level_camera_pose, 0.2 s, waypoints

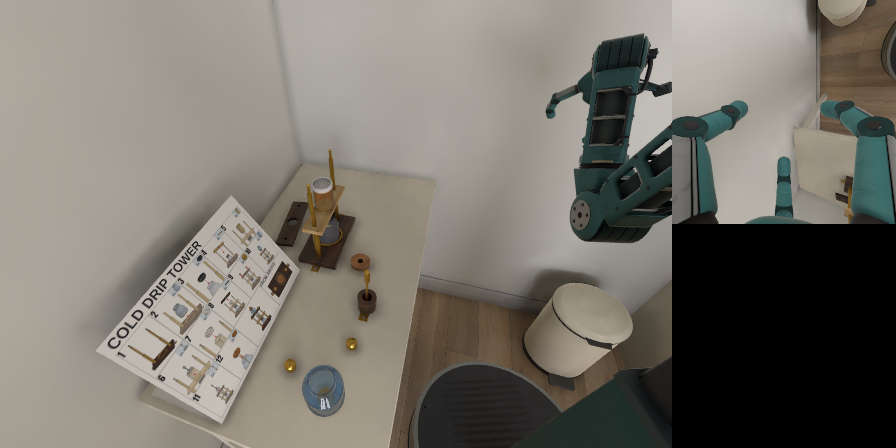R 553 381 710, 14 88 45, -80 37 -47, 95, tips 0 -56 153, 49 28 153, -48 28 152. Base. Camera 1474, -5 70 71, 100 7 0
R638595427514588545420537453095t500500500i500500500m500500500 B500500500

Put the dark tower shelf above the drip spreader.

R638595428514588545420537453095 B522501534
